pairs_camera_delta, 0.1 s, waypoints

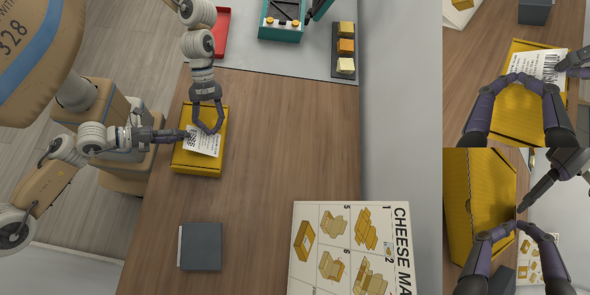R -105 -33 648, 91 -5 41, 38 -25 -89, 0, tips 0 -6 145, 0 6 146. L -29 -51 668, 13 89 44, -99 16 -4, 0, tips 0 9 145, 0 -4 146. Base. Camera 724, -2 -33 -94

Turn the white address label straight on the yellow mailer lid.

R: position x=-10 y=+4 z=+18 rotation rx=-0.1 ry=+0.0 rz=+0.0 thumb thumb_x=+0 thumb_y=+8 thumb_z=-4 index index_x=+0 index_y=-13 index_z=-6 | L: position x=+1 y=+34 z=+20 rotation rx=-0.9 ry=+0.3 rz=-0.6 thumb thumb_x=+0 thumb_y=-3 thumb_z=-1 index index_x=+0 index_y=+5 index_z=-1 | base forward=+0 left=+0 turn_left=+0.0
